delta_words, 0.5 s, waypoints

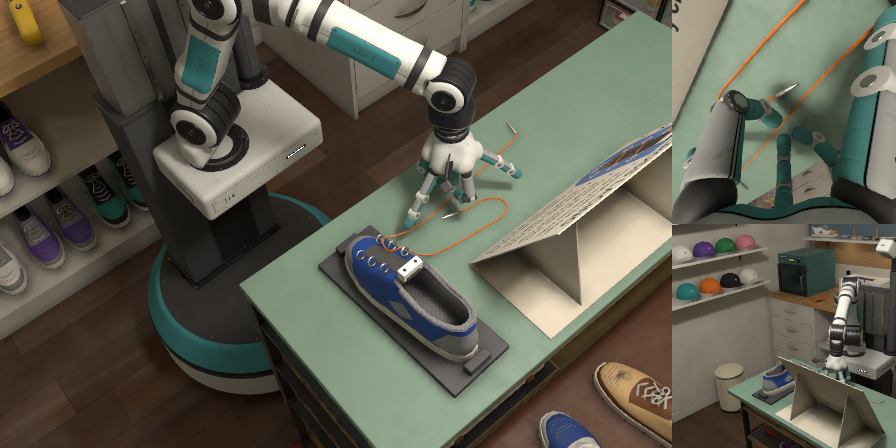R 128 1078 831, 6 100 -7, -43 9 90, 18, tips 0 -17 132, 113 -36 129, 10 14 133, -10 14 133, -113 -37 129. Base. Camera 1114, -7 81 58, 100 8 0

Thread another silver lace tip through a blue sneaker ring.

R right 4 down 35 near 27 tipaway 4 cw 4 tipleft 3 close 1t500500500i500500500m500499500r500500500l500500500 B500500500
